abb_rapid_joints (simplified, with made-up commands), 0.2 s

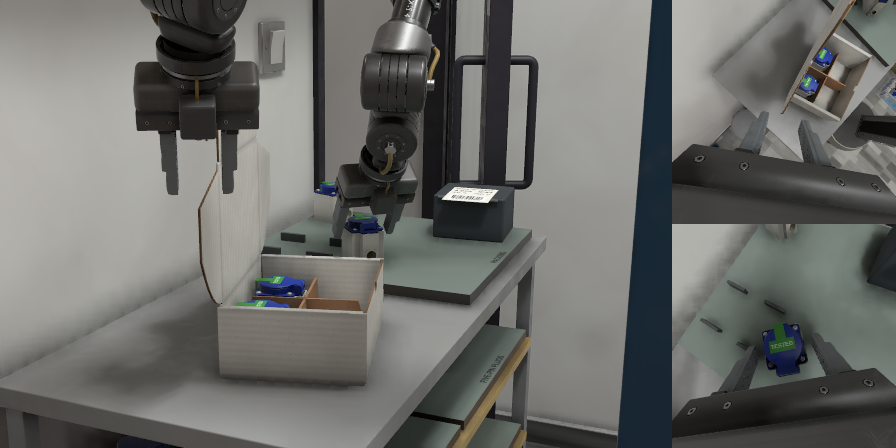R joints 95 8 -139 93 -74 -12 68, 539 -302 73, 18 -55 -82, -95 -32 1, 74. L joints 97 15 -107 38 -69 37 -142, 713 191 246, 7 -43 -90, -99 -15 -1, 42. Torso joints 849. Base. Camera 573 1090 424, 1 -97 -24, -100 -1 0
T_ROB_R: MoveAbsJ [94.5,8.2,-139.1,92.8,-73.9,-11.9,67.5], v10, fine, tool0;
T_ROB_R: g_MoveTo 73.8;
T_ROB_L: MoveAbsJ [96.9,14.9,-106.7,37.8,-69.2,37.3,-141.6], v10, fine, tool0;
T_ROB_L: g_MoveTo 42.3;
Set_torso [849.4];
Set_base [0.0,0.0,0.0];

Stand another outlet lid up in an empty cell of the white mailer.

T_ROB_R: MoveAbsJ [93.9,8.5,-139.4,92.0,-73.3,-12.5,67.0], v40, fine, tool0;
T_ROB_L: MoveAbsJ [96.9,14.9,-106.8,37.7,-69.2,37.3,-141.6], v10, fine, tool0;
